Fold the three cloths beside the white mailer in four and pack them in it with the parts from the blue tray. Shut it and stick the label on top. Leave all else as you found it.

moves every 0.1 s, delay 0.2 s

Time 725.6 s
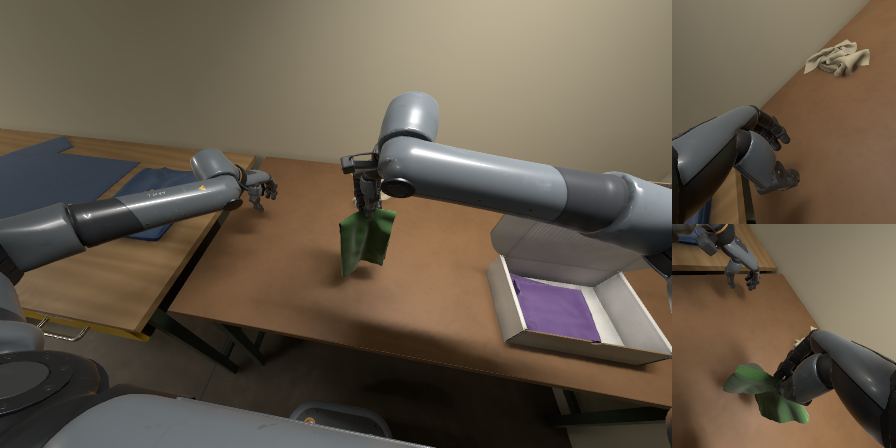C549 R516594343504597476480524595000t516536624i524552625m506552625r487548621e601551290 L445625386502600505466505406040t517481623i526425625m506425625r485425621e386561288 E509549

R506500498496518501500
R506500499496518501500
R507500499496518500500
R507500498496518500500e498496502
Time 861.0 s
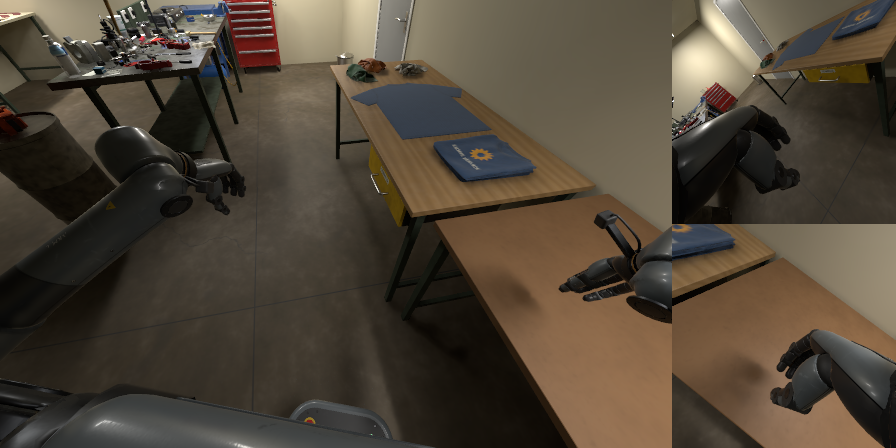C549 R624617311471595507591525532025t517526623i525567624m506567624r486567621e620521216 L438595355502600508477509403040t517481624i526425625m506425625r485425621e380581255 E509549

B434500500
B438500500
B444500500
B451500500
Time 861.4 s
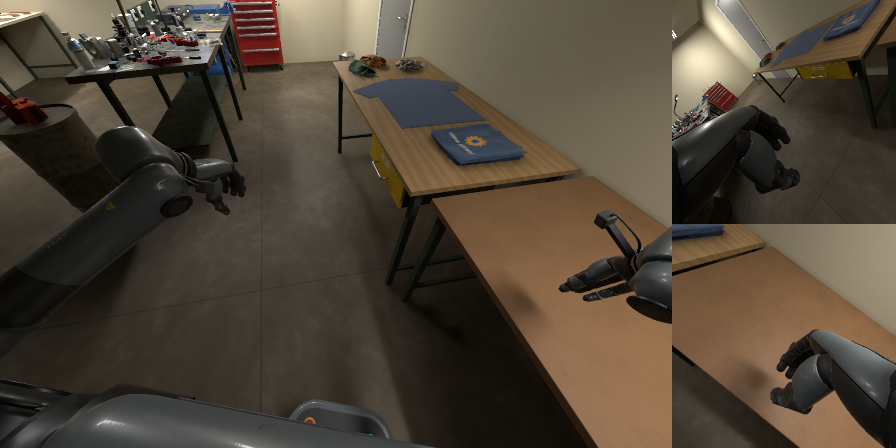C549 R624617311471595507591525532025t517526623i525567624m506567624r486567621e621521220 L438595355502600509477509403040t517481624i526425625m506425625r485425621e380581259 E509549

B460500500
B470500500
B481500500
hold
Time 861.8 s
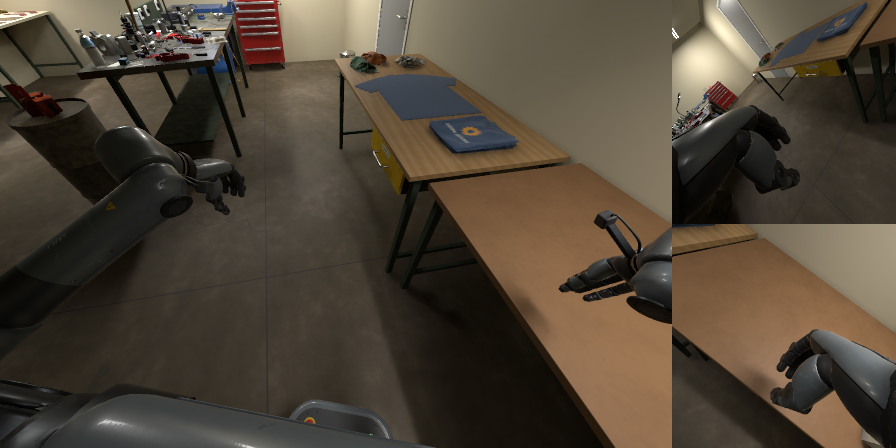C549 R624617311471595507591525532025t517526623i525567624m506567624r486567621e621521219 L438594355502600509477509403040t517481624i526425625m506425625r485425621e380582258 E509549

hold
B500500499
B498500499
B497500499
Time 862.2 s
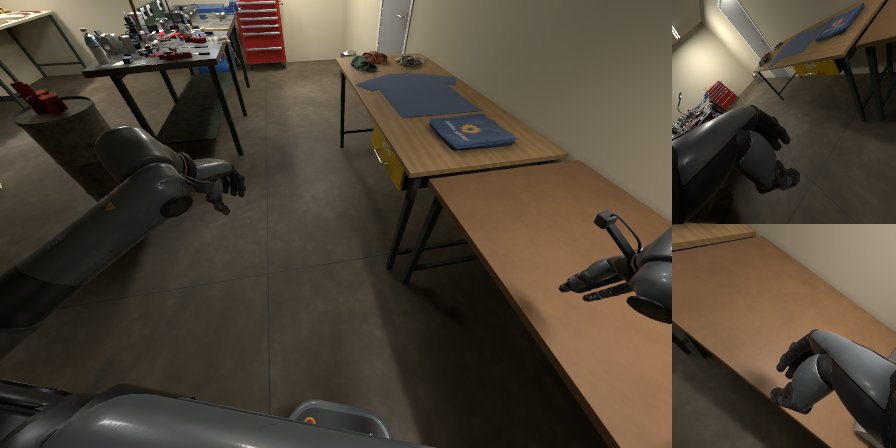C549 R624617311471595507591525532025t517526623i525567624m506567624r486567621e621521219 L438595354502600508477509403040t517481624i526425625m506425625r485425621e380581258 E509549

B496500499
B495500499
B494500500
B493500500
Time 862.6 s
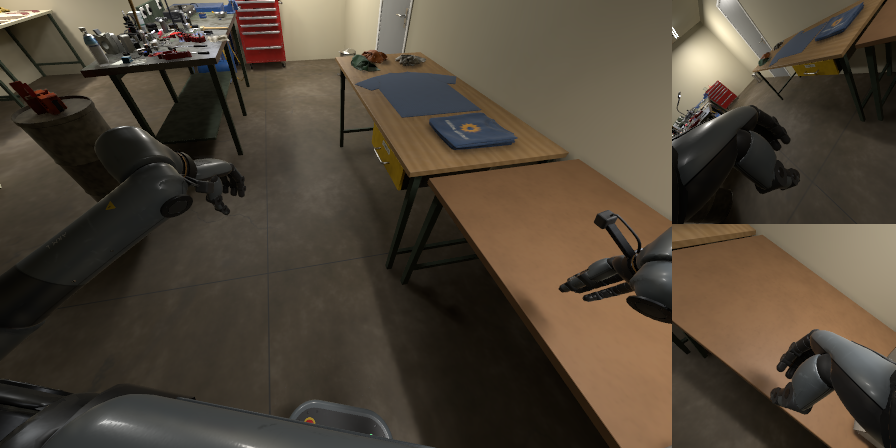C549 R624617311471595507591525532025t517526623i525567624m506567624r486567621e621521220 L438595355502600509477509403040t517481624i526425625m506425625r485425621e380581259 E509549

B492500500
B492500500
B491500500
B491500501
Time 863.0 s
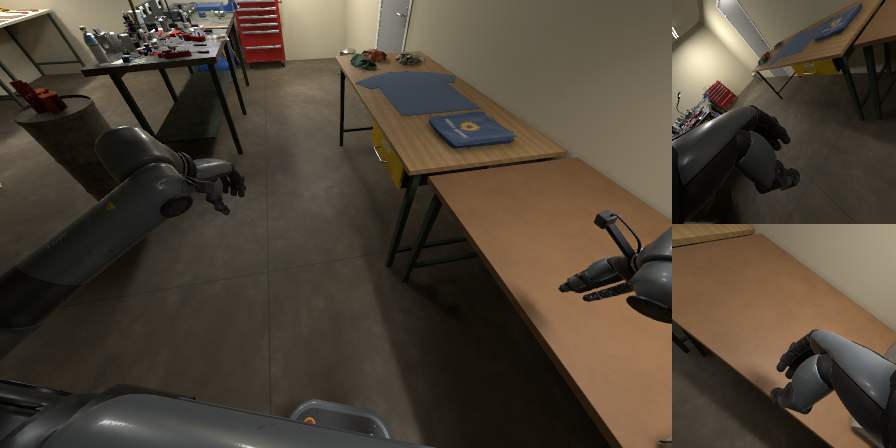C549 R624617311471595507591525532025t517526623i525567624m506567624r486567621e621521219 L438595355502600508477509403040t517481624i526425625m506425625r485425621e380581258 E509549

B491500501
B490500500
B489500500
B489500500
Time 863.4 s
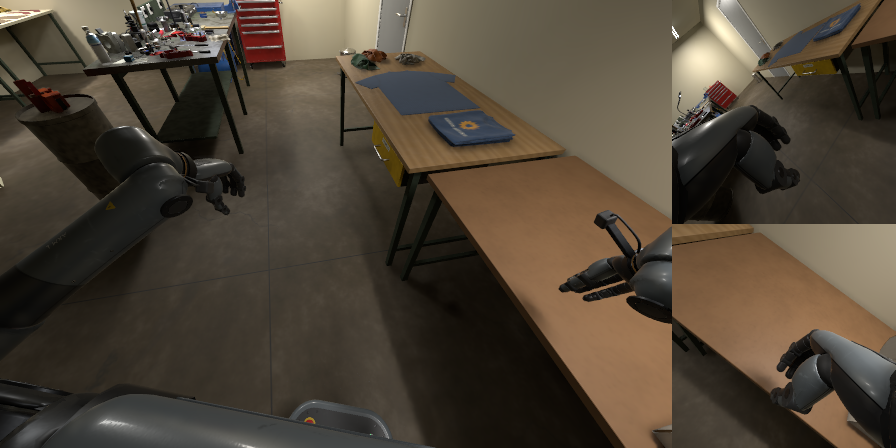C549 R624617311471595507591525532025t517526623i525567624m506567624r486567621e621521219 L438595355502600508477509403040t517481624i526425625m506425625r485425621e380581258 E509549

B489500500
B489500500
B490500500
B490500500
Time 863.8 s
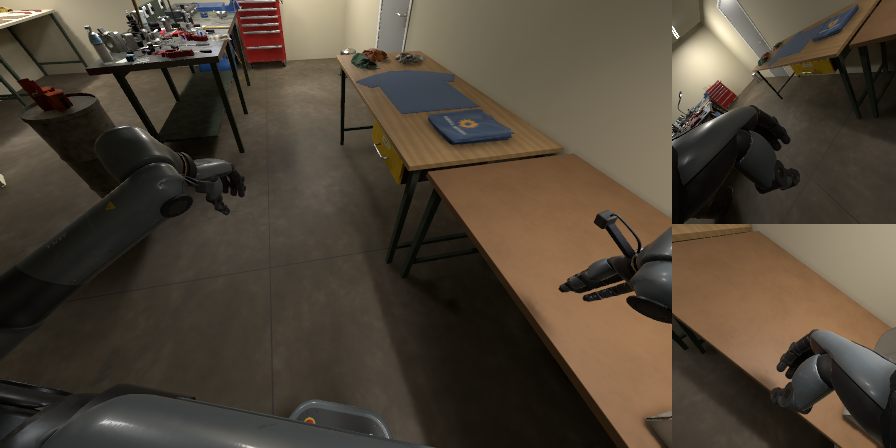C549 R624617311471595507591525532025t517526623i525567624m506567624r486567621e621521219 L438595355502600509477509403040t517481624i526425625m506425625r485425621e380581258 E509549

B489500500
B489500500
B490500500
B491500500
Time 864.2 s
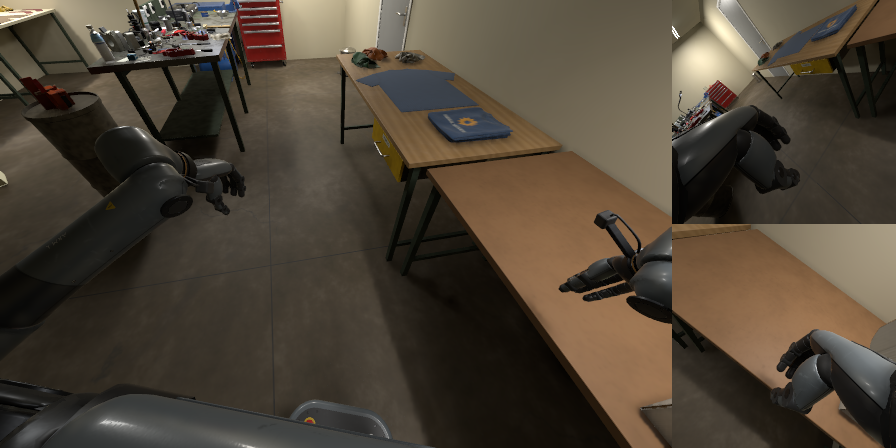C549 R624617311471595507591525532025t517526623i525567624m506567624r486567621e621521219 L438595355502600508477509403040t517481624i526425625m506425625r485425621e380581258 E509549

B491500500
B491500500
B492500500
B493500500
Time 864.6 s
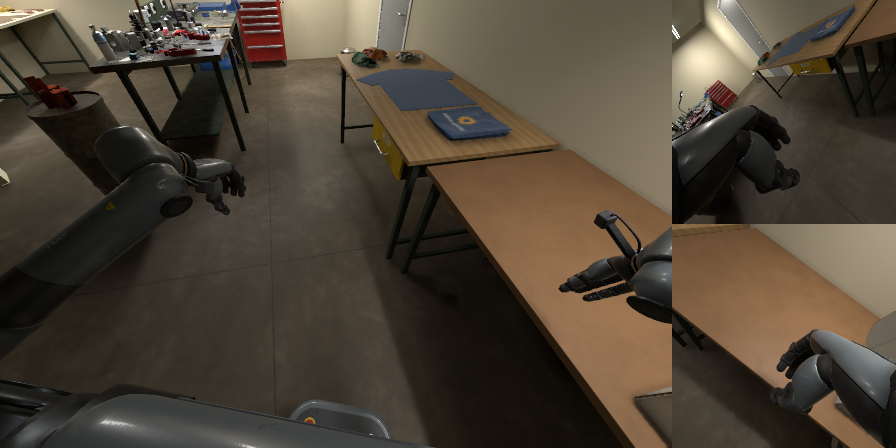C549 R624617311471595507591525532025t517526623i525567624m506567624r486567621e621521219 L438595355502600509477509403040t517481624i526425625m506425625r485425621e380581258 E509549

B494500500
B494500500
B495500500
B496500500
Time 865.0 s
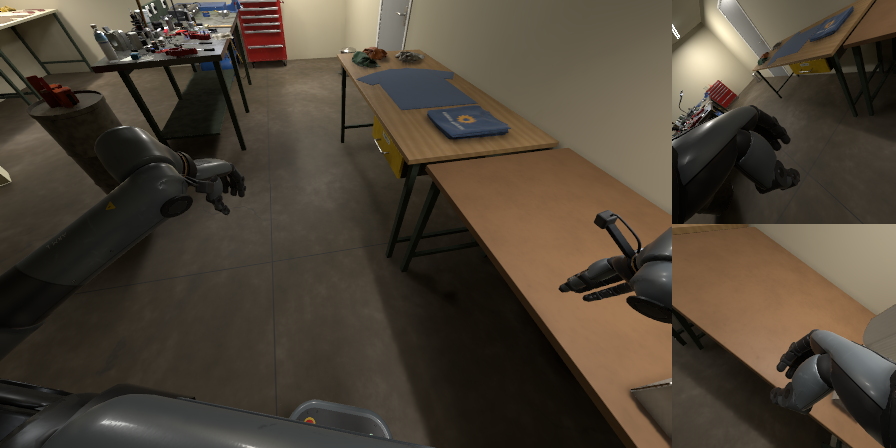C549 R624617311471595507591525532025t517526623i525567624m506567624r486567621e621521219 L438595355502600509477509403040t517481624i526425625m506425625r485425621e380581259 E509549

B497500500
hold
B499500500
hold
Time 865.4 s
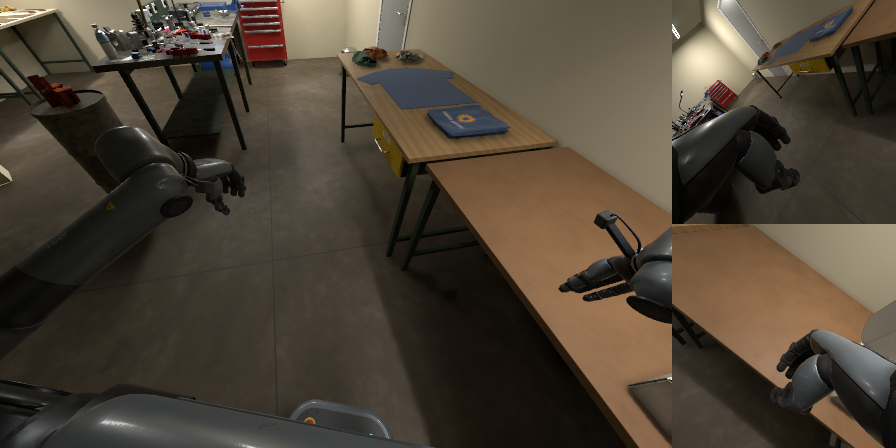C549 R624617311471595507591525532025t517526623i525567624m506567624r486567621e621521220 L438595355502600509477509403040t517481624i526425625m506425625r485425621e380581259 E509549

hold
hold
hold
hold
hold
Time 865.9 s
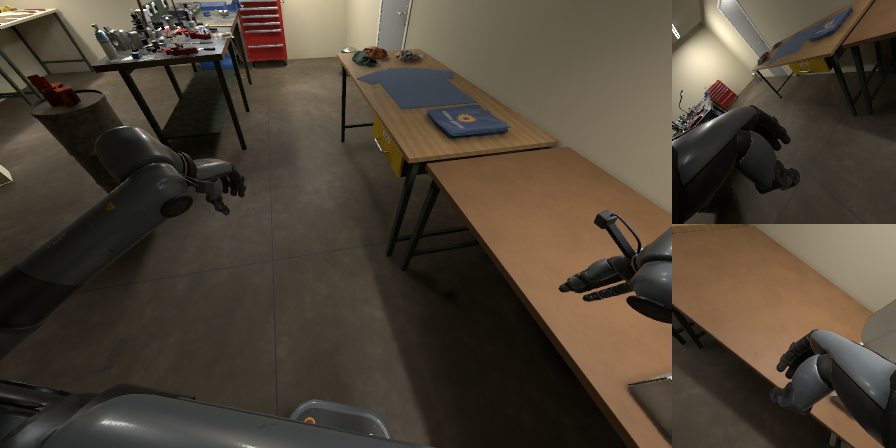C549 R624617311471595507591525532025t517526623i525567624m506567624r486567621e621521219 L438595355502600509477509403040t517481624i526425625m506425625r485425621e380581259 E509549

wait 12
R499500500
R496500503500497500500
R489499508499493499500
R481498514499489498500
R472496519499484498500
R465494522499479497500
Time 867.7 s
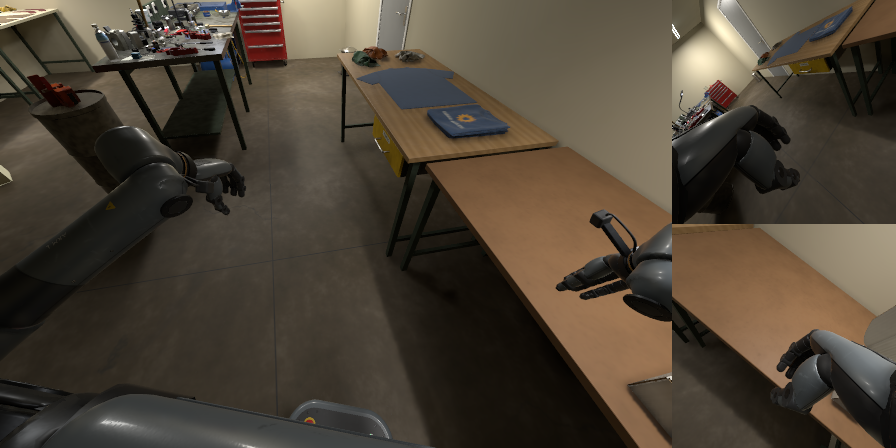C549 R621617313472596504589525538025t517526623i525567624m506567624r486567621e622523221 L438595355502600509477509403040t517481624i526425625m506425625r485425621e380581259 E509549

R461491524499476497500
R457487524500474496500e508523517
R456483523502474496500e508528514
R459479520504474496500e507531510
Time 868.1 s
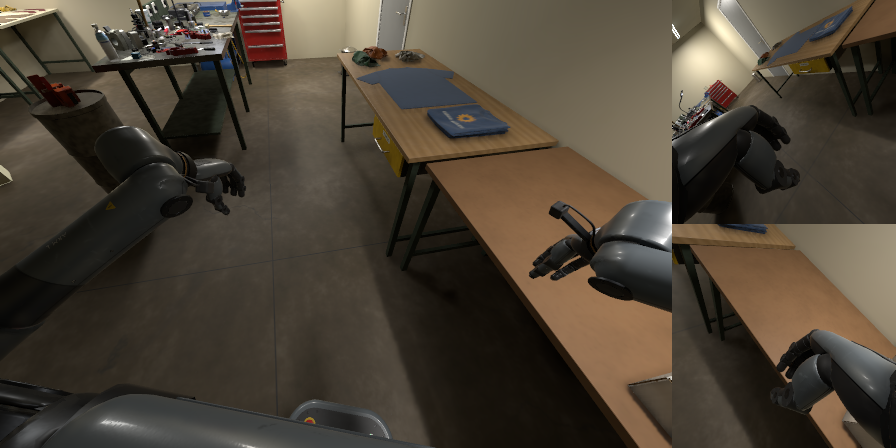C549 R606614322476597494573522564025t517526623i525567624m506567624r486567621e625531228 L438595355502600509477509403040t517481624i526425625m506425625r485425621e380581259 E509549

R463472519506475496500e506535508
R470469515506477495500e505536506
R479467511507479495500e503537504
R488466508508483495500e500534502
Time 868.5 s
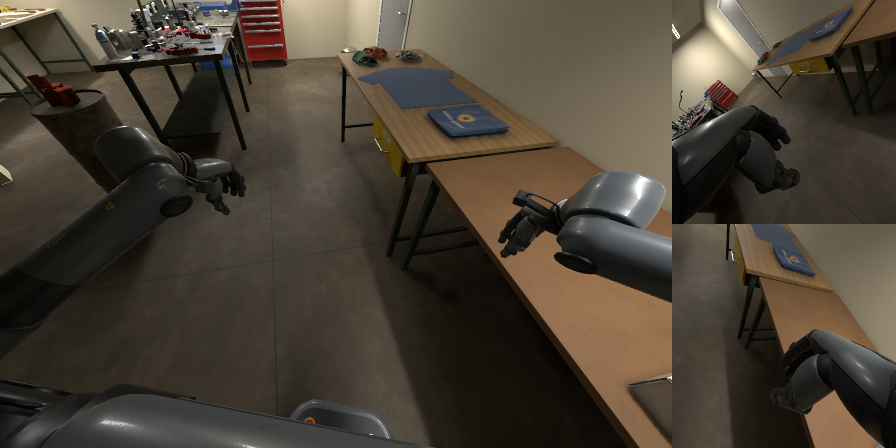C549 R587602332487599493541512590025t517526623i525567624m506567624r486567621e628546232 L438595355502600509477509403040t517481624i526425625m506425625r485425621e380581259 E509549

R498467504507487495500e499533498
R505470500507489494500e497533497
R510474497506492495500e497529493
R513479495505495496500e496523494
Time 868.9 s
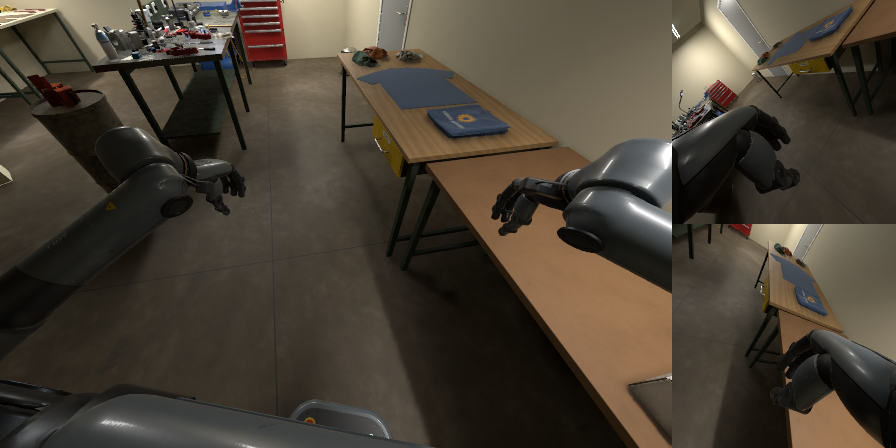C549 R586588334495600502520499598025t517526623i525567624m506567624r486567621e628561231 L438595355502600509477509403040t517481624i526425625m506425625r485425621e380581259 E509549

R513483495504497496500e496518495
R511488495503498497500e496513497
R507493497501499498500e498507499
R503497498
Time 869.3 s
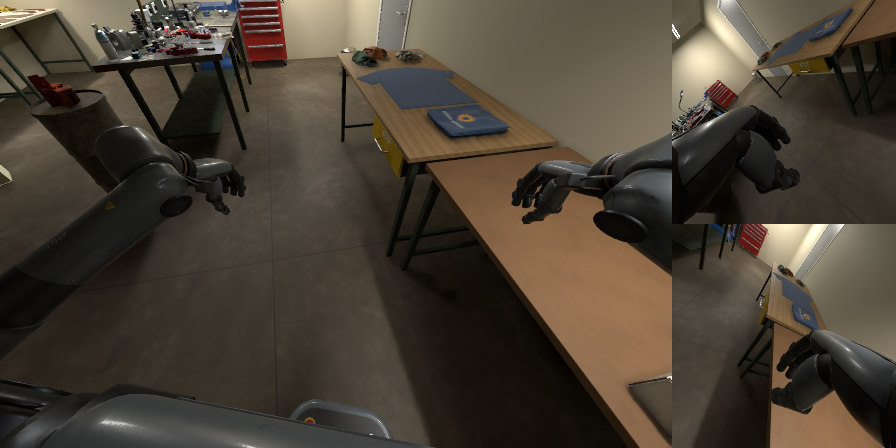C549 R591581333500600508515492599025t517526623i525567624m506567624r486567621e626569229 L438595355502600509477509403040t517481624i526425625m506425625r485425621e380581259 E509549

hold
hold
hold
Re497512505
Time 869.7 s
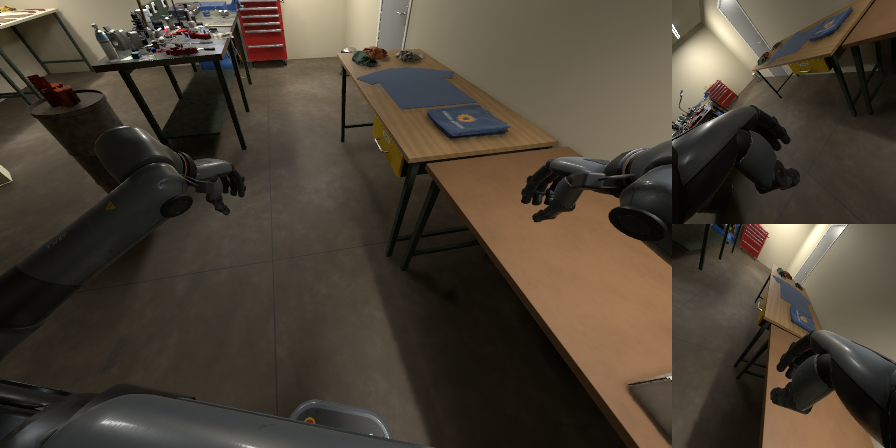C549 R592580332501600508514491599025t517526623i525567624m506567624r486567621e626570229 L438595355502600509477509403040t517481624i526425625m506425625r485425621e380581259 E509549

Re491529512
R500501501e485539517
Re482539519
Re480537520
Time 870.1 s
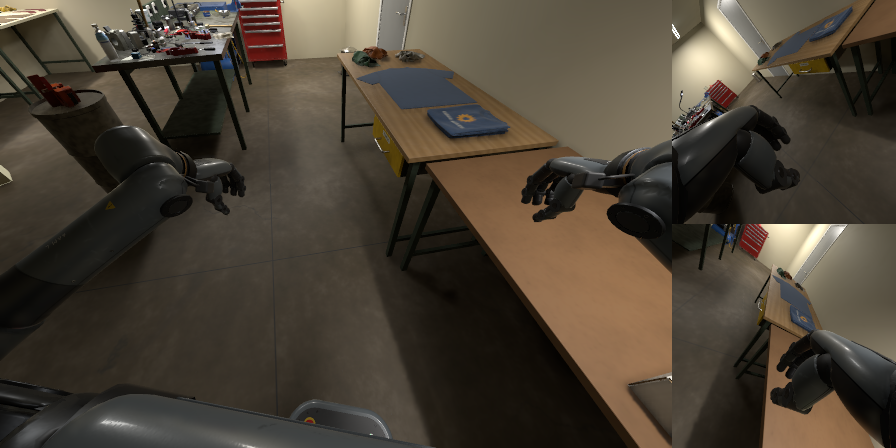C549 R592580332501600509514491599025t517526623i525567624m506567624r486567621e622580233 L438595355502600509477509403040t517481624i526425625m506425625r485425621e380581259 E509549

Re477535522
Re474532522
R500500500e472529522
Re471526522
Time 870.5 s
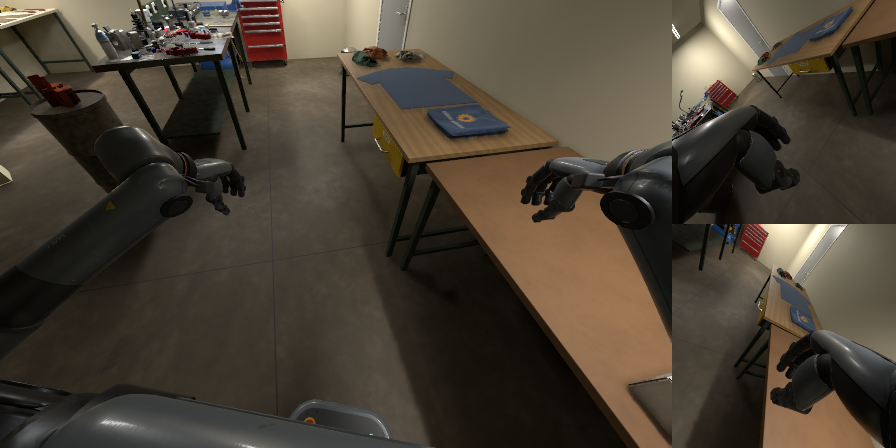C549 R592580332501600509514491599025t517526623i525567624m506567624r486567621e612595242 L438595355502600509477509403040t517481624i526425625m506425625r485425621e380581259 E509549

Re470523523
Re468520523
R500501499e473515518
Re486507510
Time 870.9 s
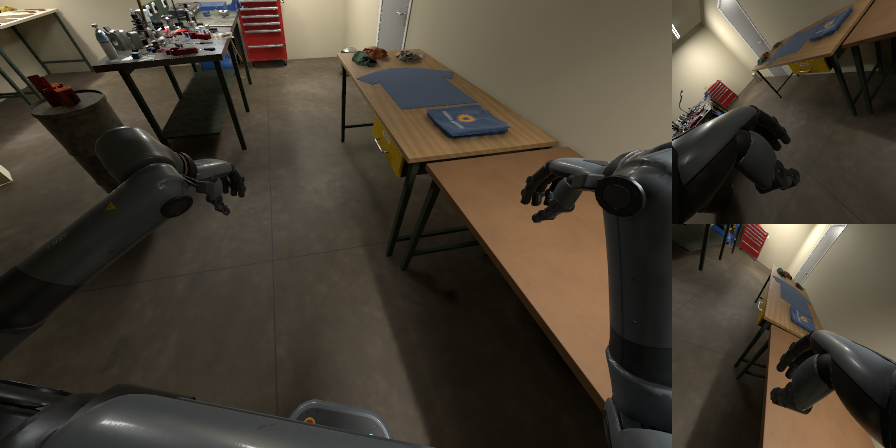C549 R592580332501600509514491599025t517526623i525567624m506567624r486567621e599606252 L438595355502600509477509403040t517481624i526425625m506425625r485425621e380581259 E509549

hold
hold
hold
hold
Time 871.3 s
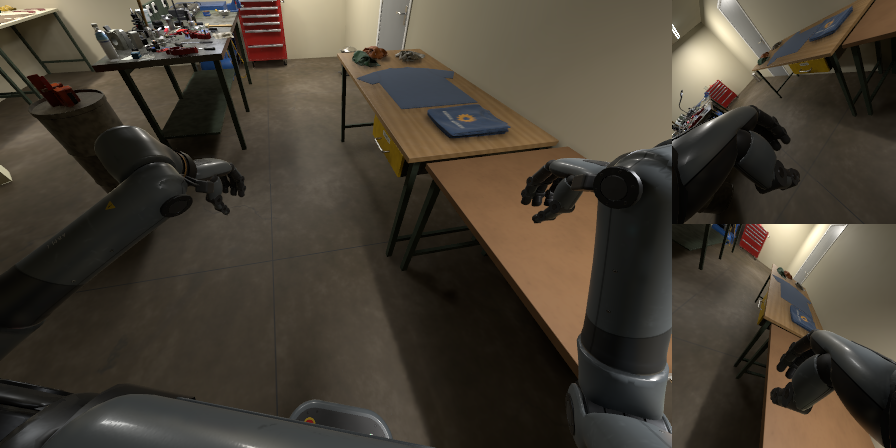C549 R592580332501600509514491599025t517526623i525567624m506567624r486567621e595607254 L438595355502600509477509403040t517481624i526425625m506425625r485425621e380581259 E509549

hold
B500500498
hold
hold
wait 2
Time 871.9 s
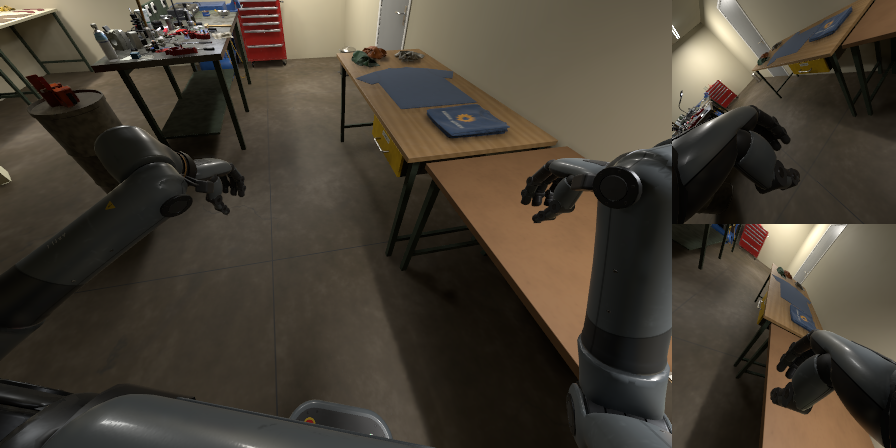C549 R592580332501600509514491599025t517526623i525567624m506567624r486567621e595607254 L438595355502600509477509403040t517481624i526425625m506425625r485425621e380581259 E509549

hold
hold
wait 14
B505500500
B518500500
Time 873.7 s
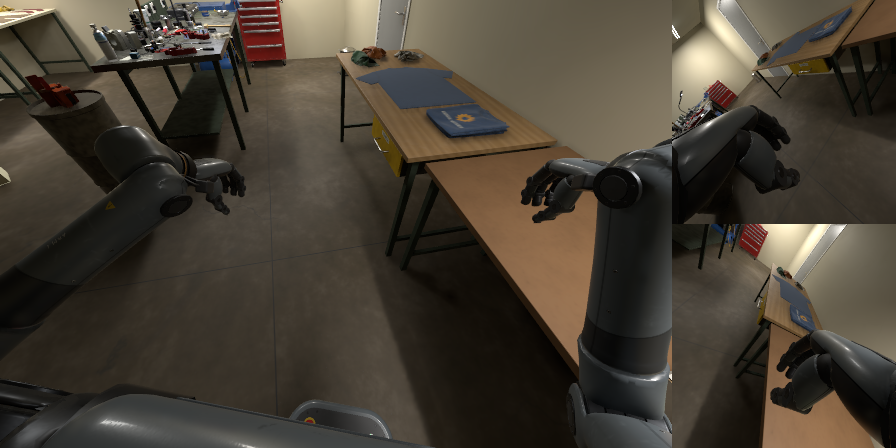C549 R592580332501600509514491599025t517526623i525567624m506567624r486567621e595607254 L438595355502600509477509403040t517481624i526425625m506425625r485425621e380581259 E509549

B533500500
B540500500
B536500500
B524500500
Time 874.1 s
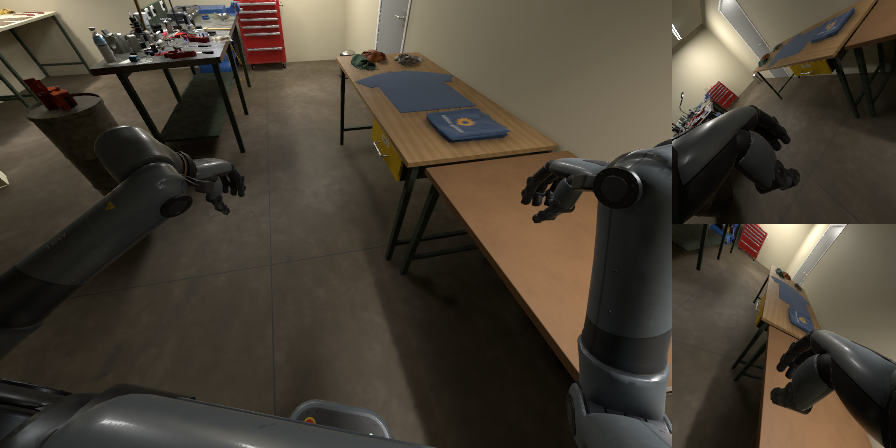C549 R592580332501600509514491599025t517526623i525567624m506567624r486567621e595607254 L438594355502600509477509403040t517481624i526425625m506425625r485425621e380581259 E509549

hold
B500500498
B498500496
B499500494
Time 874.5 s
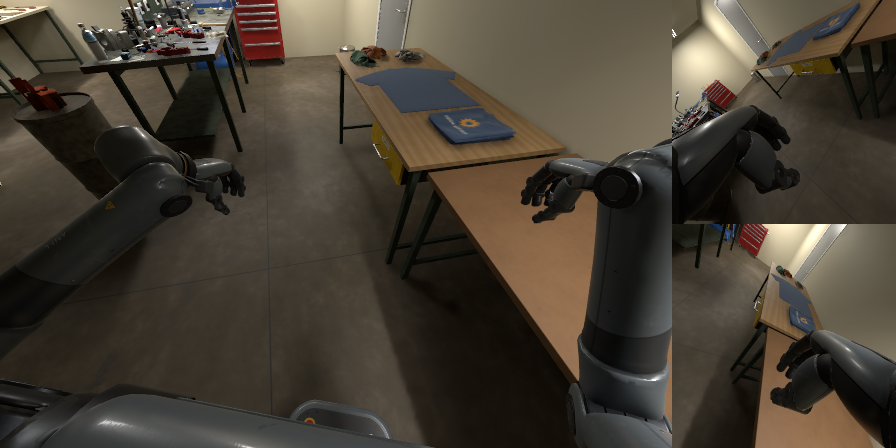C549 R592580332501600508514492599025t517526623i525567624m506567624r486567621e595607253 L438595354502600508477508403040t517481624i526425625m506425625r485425621e380581258 E509549

B500500492
B501500489
B501500488
B500500487
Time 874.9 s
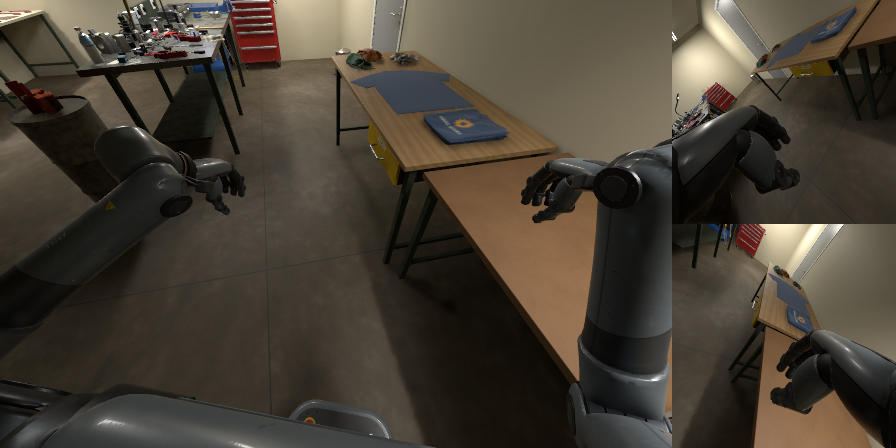C549 R592580332501600508514492599025t517526623i525567624m506567624r486567621e595607253 L438595354502600508477508403040t517481624i526425625m506425625r485425621e380581257 E509549

B500500486
B500500484
B501500484
B501500483
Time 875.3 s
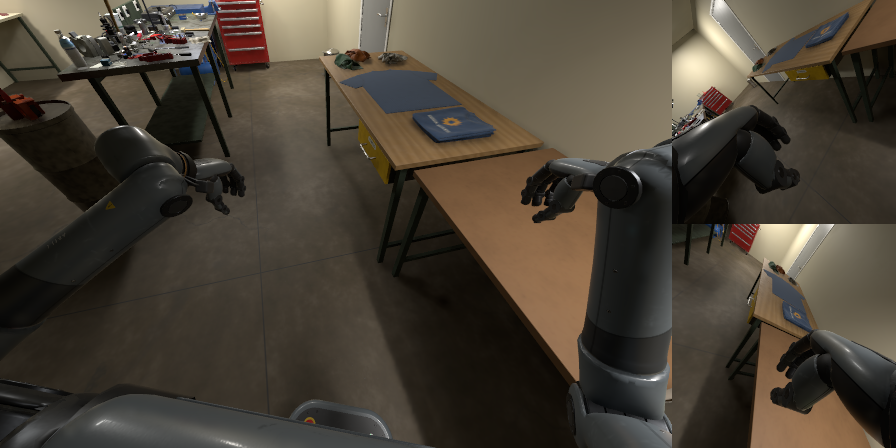C549 R592580332501600509514491599025t517526623i525567624m506567624r486567621e595607254 L438594355502600509477509403040t517481624i526425625m506425625r485425621e380581259 E509549

B500500483
B500500482
B500500483
B501500483
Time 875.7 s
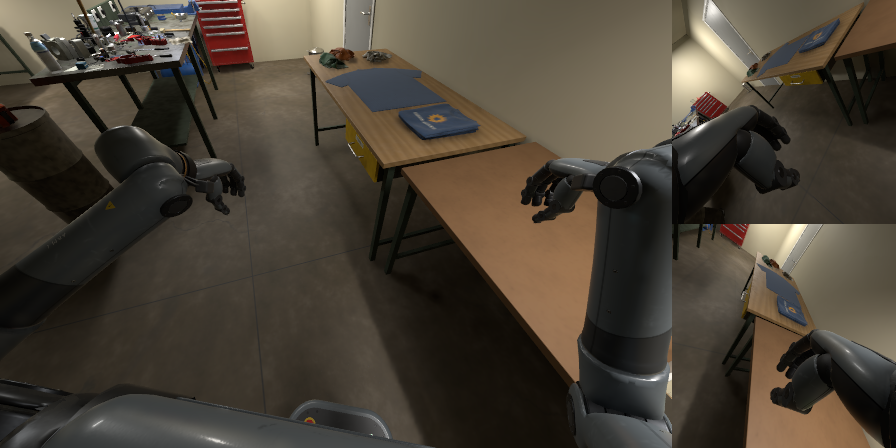C549 R592580332501600509514491599025t517526623i525567624m506567624r486567621e595607254 L438595355502600509477509403040t517481624i526425625m506425625r485425621e380581259 E509549

B501500484
B500500484
B500500485
B500500486
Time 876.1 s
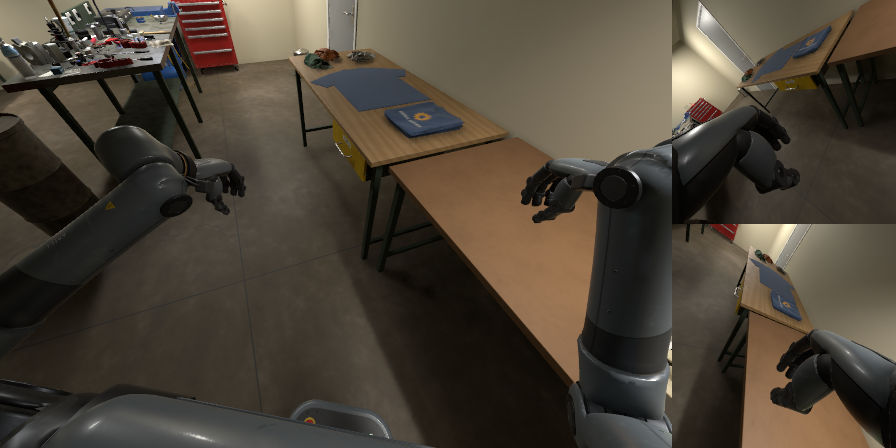C549 R592580332501600509514491599025t517526623i525567624m506567624r486567621e595607254 L438595355502600508477509403040t517481624i526425625m506425625r485425621e380581258 E509549

B500500488
B500500489
B501500491
B501500493
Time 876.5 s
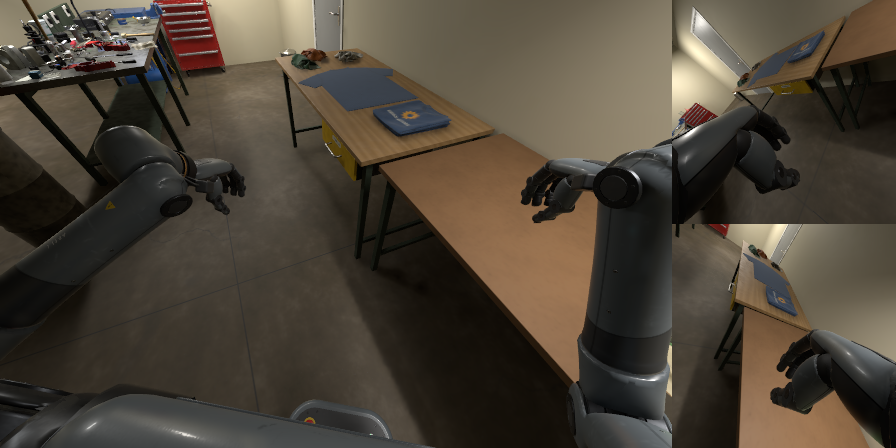C549 R592580332501600509514491599025t517526623i525567624m506567624r486567621e595607254 L438595355502600509477509403040t517481624i526425625m506425625r485425621e380581258 E509549

B500500495
B500500497
hold
hold
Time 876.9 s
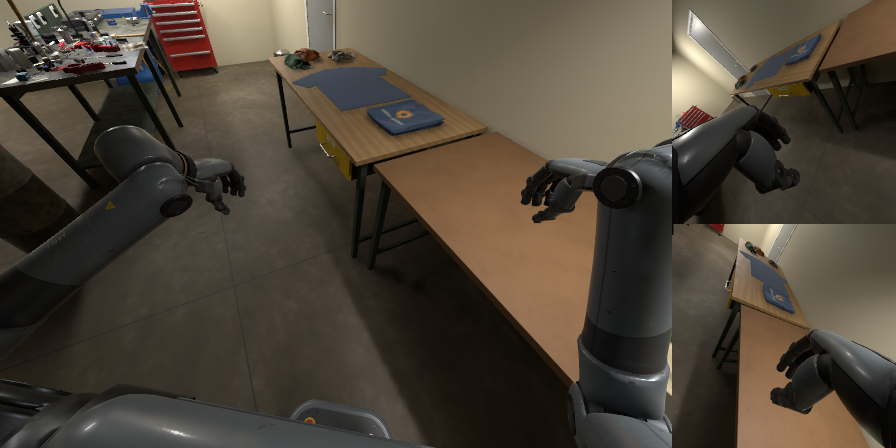C549 R592580332501600509514491599025t517526623i525567624m506567624r486567621e595607254 L438595355502600509477509403040t517481624i526425625m506425625r485425621e380581259 E509549

hold
hold
hold
hold
hold
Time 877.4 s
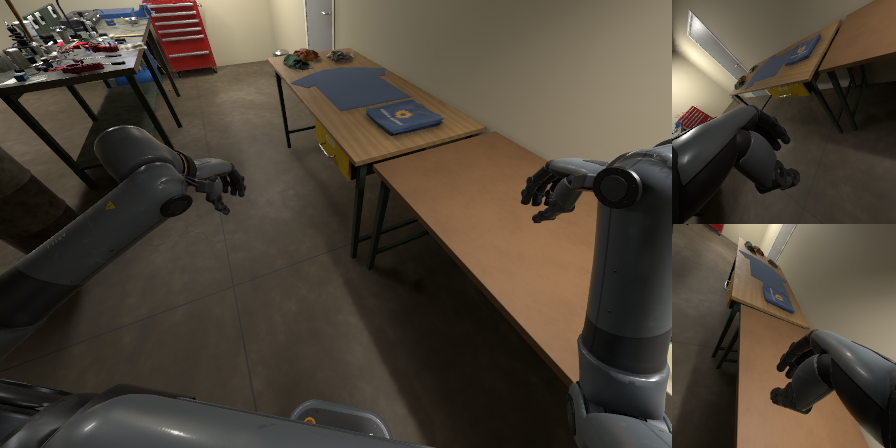C549 R592580332501600509514491599025t517526623i525567624m506567624r486567621e595607254 L438595355502600509477509403040t517481624i526425625m506425625r485425621e380581259 E509549

hold
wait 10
B501500498
B504500489
B509500472
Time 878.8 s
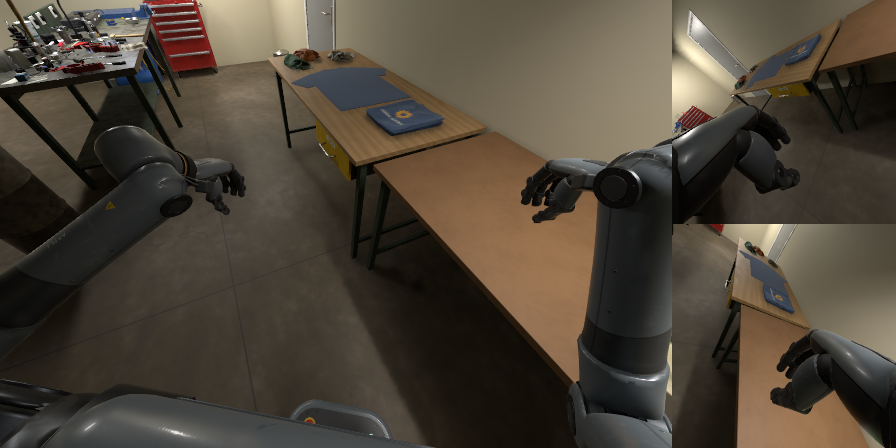C549 R592580332501600509514491599025t517526623i525567624m506567624r486567621e595607254 L438595355502600509477509403040t517481624i526425625m506425625r485425621e380581259 E509549

R502501501 L502500502 B515499453
B520499440
R504502501 B523499435
L502500501 B522499438
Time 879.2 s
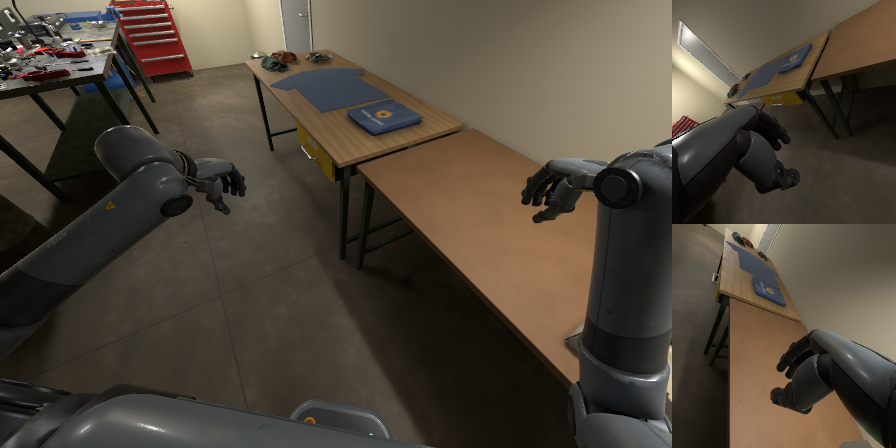C549 R592579332501600509514491599025t517526623i525567624m506567624r486567621e596607254 L438594355502600509477509403040t517481624i526425625m506425625r485425621e381581259 E509549

B519499445
B514499458
R498498498 B508500477
L498499498 B503500492
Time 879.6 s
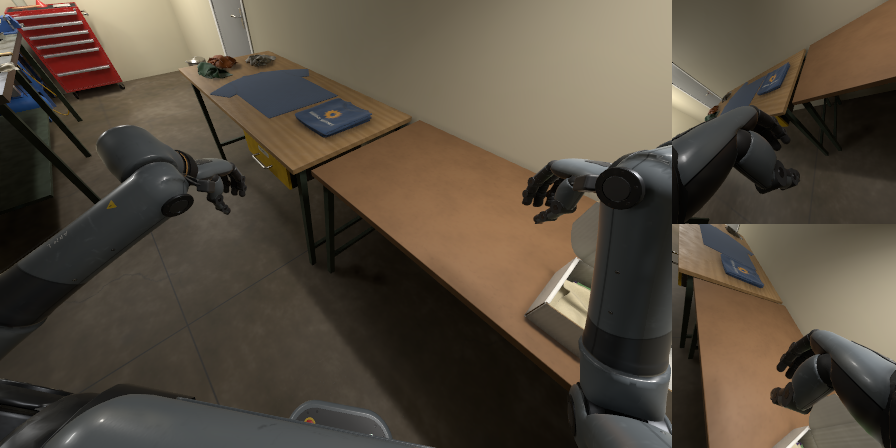C549 R592580331501600509514491599025t517526623i525567624m506567624r486567621e595607253 L438595355502600508477508403040t517481624i526425625m506425625r485425621e380581259 E509549

R497499500 L497500498 B501500494
B500500484
R500500500 B500500470
R503501499 B501500459
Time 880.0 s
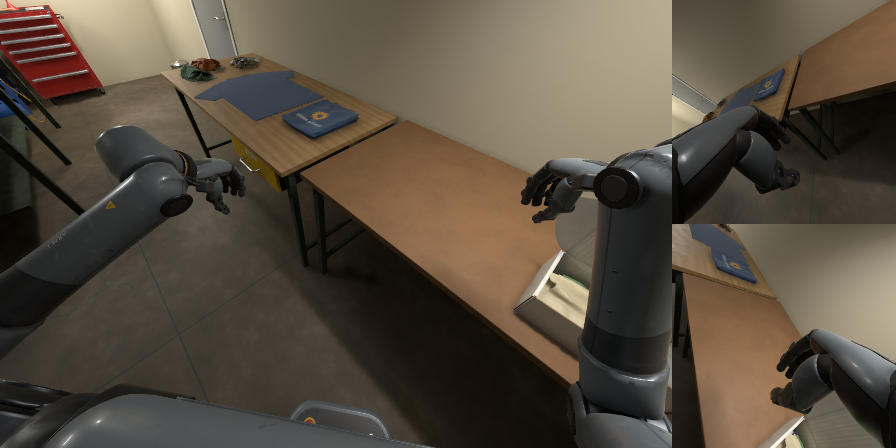C549 R592580332501600509514491599025t517526623i525567624m506567624r486567621e596607254 L438595355502600509477509403040t517481624i526425625m506425625r485425621e381581259 E509549

L503499500 B501500451
R502500500 L502500500 B501500444
B501500437
R500499499 L500500500 B501500431
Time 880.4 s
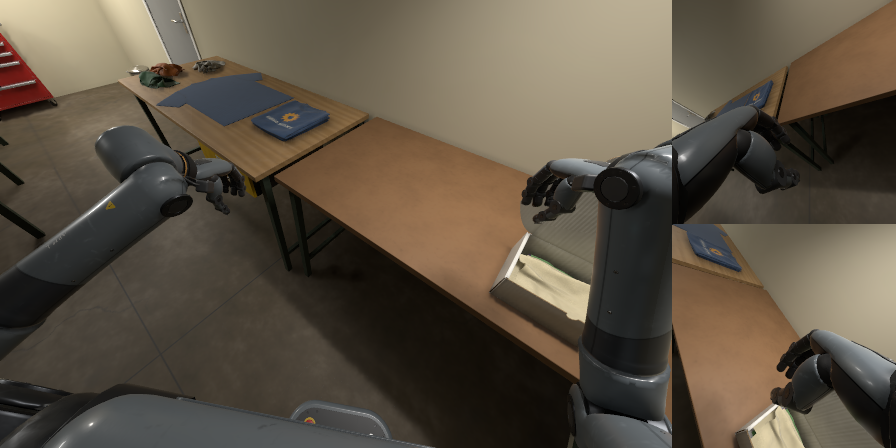C549 R592580332501600509514491599025t517526623i525567624m506567624r486567621e595607254 L438595355502600508477509403040t517481624i526425625m506425625r485425621e380581259 E509549

B501500426
B502500422
L501499500 B502500418
B501500417
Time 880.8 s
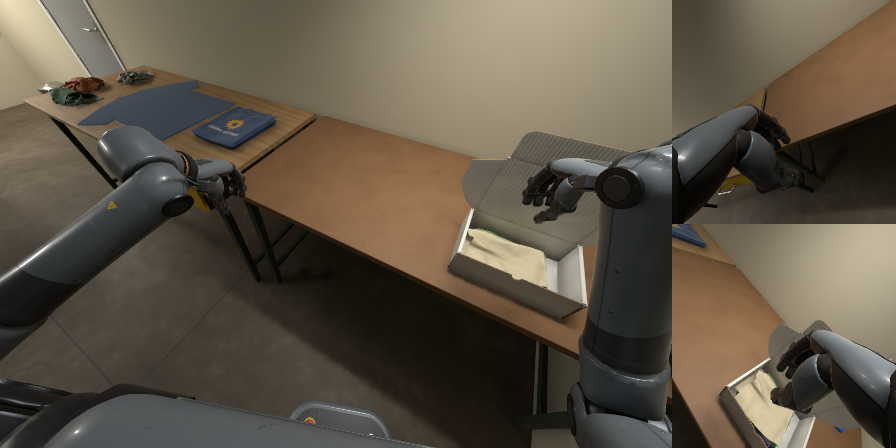C549 R592580332501600509514491599025t517526623i525567624m506567624r486567621e595607254 L438595355502600508477509403040t517481624i526425625m506425625r485425621e380581259 E509549

R500500499 B501500418
B502500421
B502500423
B501500426
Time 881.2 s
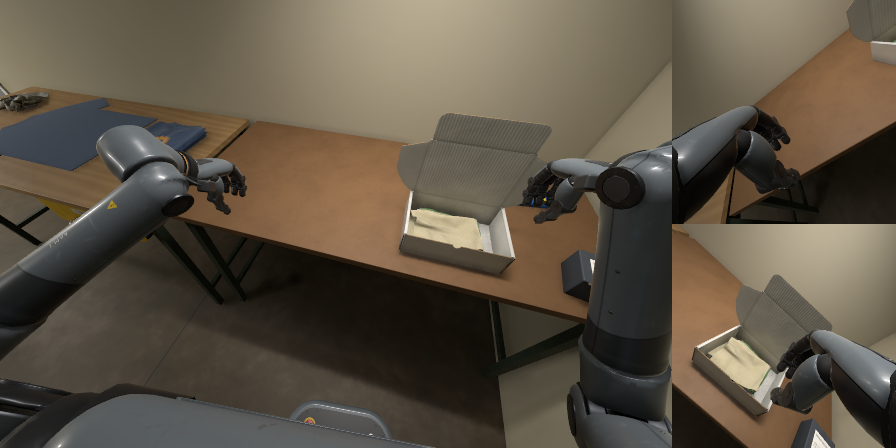C549 R592580331501600509514491599025t517526623i525567624m506567624r486567621e595607254 L438595355502600508477509403040t517481624i526425625m506425625r485425621e380581260 E509549

B501500432
B501500439
B501500447
L499500499 B501500455
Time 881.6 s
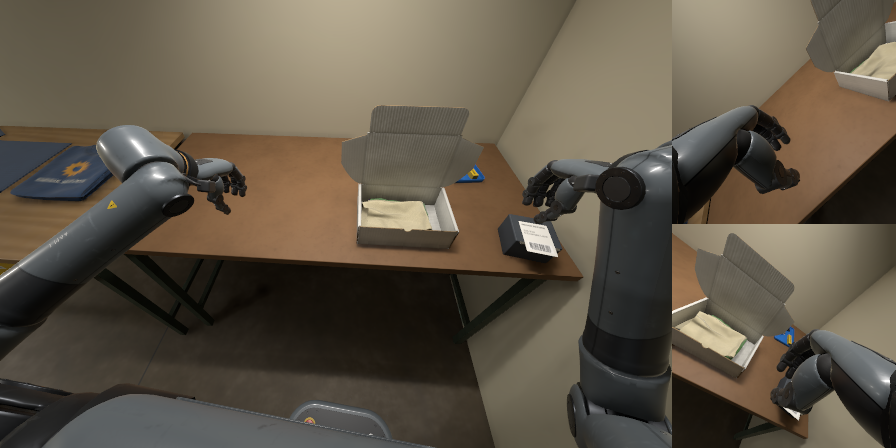C549 R592580331501600509514491599025t517526623i525567624m506567624r486567621e595607254 L438595355502600508477509403040t517481624i526425625m506425625r485425621e380581259 E509549

R499500501 B501500465
R498500501 L499500500 B501500475
B500500485
R498499500 L498500499
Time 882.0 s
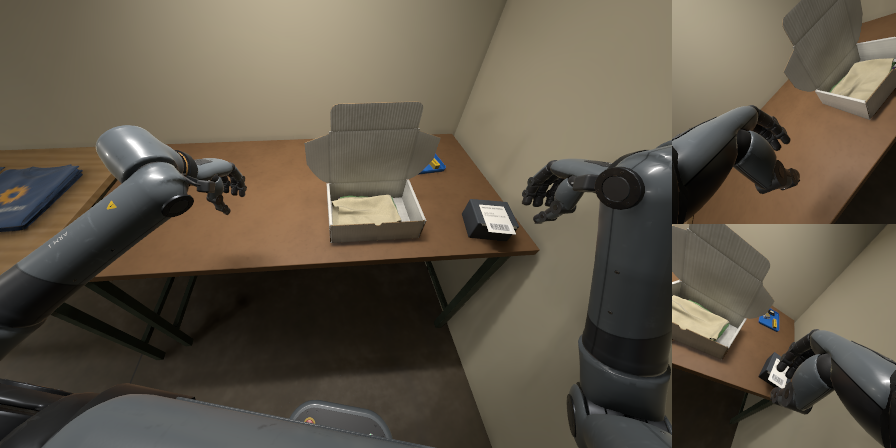C549 R592580332501600509514491599025t517526623i525567624m506567624r486567621e595607254 L438595355502600508477509403040t517481624i526425625m506425625r485425621e380581259 E509549

R499499500
hold
hold
hold
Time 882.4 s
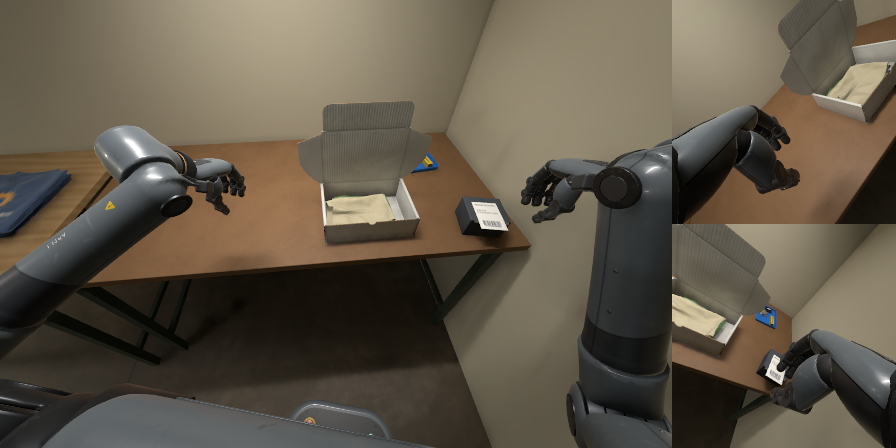C549 R592580332501600509514491599025t517526623i525567624m506567624r486567621e595607254 L438595355502600509477509403040t517481624i526425625m506425625r485425621e380581259 E509549

hold
hold
hold
R499500501 L498500499 B500500499
R497500502500499500500 L497500499500499500500 B500500496
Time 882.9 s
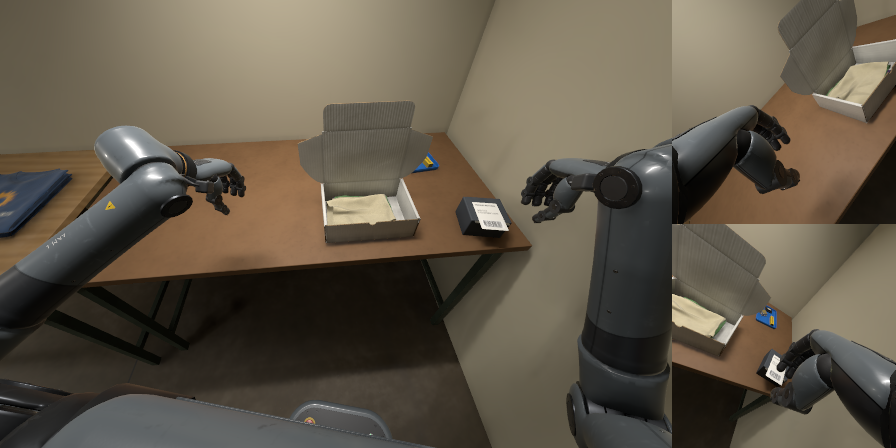C549 R592580332501600509514491599025t517526623i525567624m506567624r486567621e595607254 L438595355502600509477509403040t517481624i526425625m506425625r485425621e380581259 E509549

R496500503 L496500498 B500500492
R495500504500499500500 L495499497500499500500 B500500488
R495500505500499500500 L494499497500499500500 B500500485
R493500506500498500500 L491500496500498500500 B500500483
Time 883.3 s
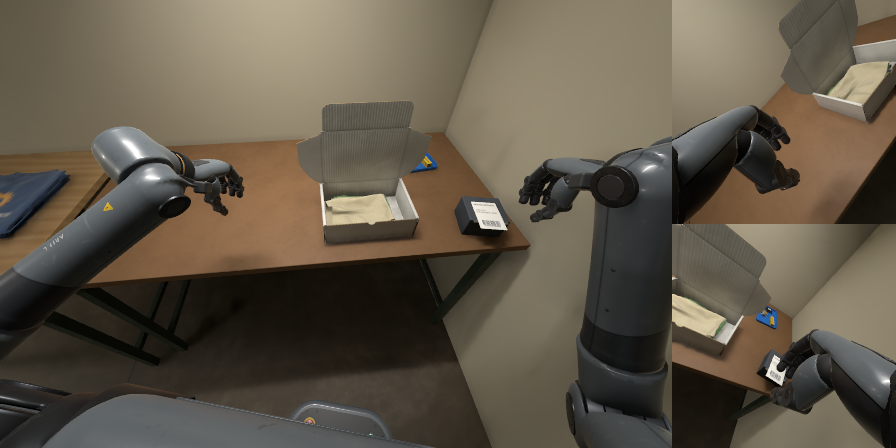C549 R590580333501600509513491599025t517526623i525567624m506567624r486567621e595607255 L436595354502600509479509403040t517481624i526425625m506425625r485425621e380582257 E509549

R491500507500497500500 L489500495500497500500 B500500481
R488500509500497500500 L487500493500497500500 B500500479
R486500510500497500500 L485500492500497500500 B500500478
R485499511500496500500 L483500492500497500500 B500500478
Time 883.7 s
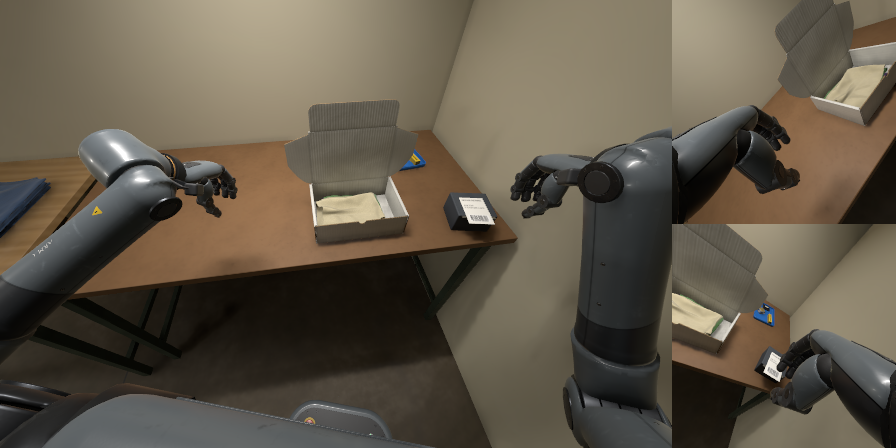C549 R587580336501600508510491599025t517526623i525567624m506567624r486567621e595606256 L432595352502600509482509402040t517481624i526425625m506425625r485425621e380583254 E509549

R485499511500496500500 L482500491500496501500 B500500478
R484500512501496500500 L482500490500496501500 B500500479
R483500511501496501500 L483500490500496500500 B500500480
R483500510500496500500 L483500489499496500500 B500500482
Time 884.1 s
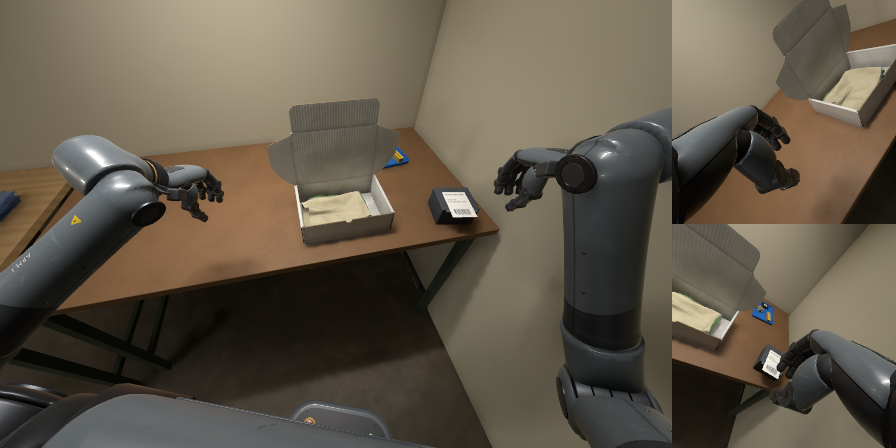C549 R580580341501600509503491600025t517526623i525567624m506567624r486567621e593605261 L424595348501600509487509401040t517481624i526425625m506425625r485425621e380584246 E509549

R484500510500497500500 L484500490499496500500 B500500484
R485500509500497500500 L485500491500496500500 B500500487
R487499508500497500500 L487500492500497500500 B500500490
R489500507500497500500 L489500493500498500500 B500500494
